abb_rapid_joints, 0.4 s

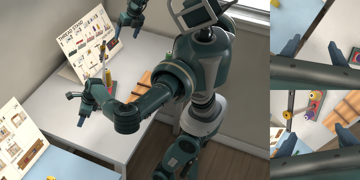R joints 117 17 -87 102 -75 85 116, 399 29 389, 22 16 -96, -47 -85 -25, 90. L joints 11 104 -22 128 -105 65 71, 368 426 203, 30 17 -94, 51 -86 1, 67. Torso joints 479. Base. Camera -412 1210 1404, 39 -61 -69, -84 -55 1
T_ROB_R: MoveAbsJ [116.8,17.3,-86.6,102.1,-74.9,85.0,116.5], vmax, fine, tool0;
T_ROB_R: g_MoveTo 90.3;
T_ROB_L: MoveAbsJ [11.2,104.2,-22.4,128.1,-105.1,64.9,71.1], vmax, fine, tool0;
T_ROB_L: g_MoveTo 67.1;
Set_torso [479.1];
Set_base [0.0,0.0,0.0];

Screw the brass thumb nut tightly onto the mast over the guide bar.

T_ROB_R: MoveAbsJ [118.1,22.7,-85.2,111.8,-76.3,82.9,121.4], vmax, fine, tool0;
T_ROB_L: MoveAbsJ [11.1,104.2,-22.3,128.2,-105.2,65.0,71.1], vmax, fine, tool0;
